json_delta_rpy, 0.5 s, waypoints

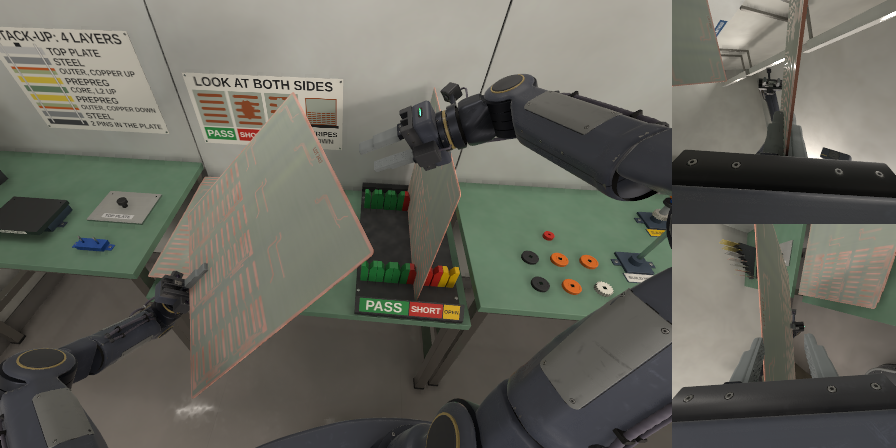R 506 -201 580, 39 77 -51, 5 -57 -82, 46. L 541 166 306, 4 -73 68, -5 68 73, 2. Base. Head -14 47. Camera 51 -19 924, 66 -16 -73, -24 -97 0

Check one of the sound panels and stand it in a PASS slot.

{"right": {"position": {"x": 23.3, "y": 85.5, "z": -12.9}, "rotation": {"roll": -7.3, "pitch": -2.4, "yaw": -3.6}}, "left": {"position": {"x": -0.3, "y": 0.2, "z": 2.3}, "rotation": {"roll": -1.6, "pitch": -0.1, "yaw": 0.0}, "grip": 0.00}, "head": {"pan": 0.1, "tilt": 0.0}}
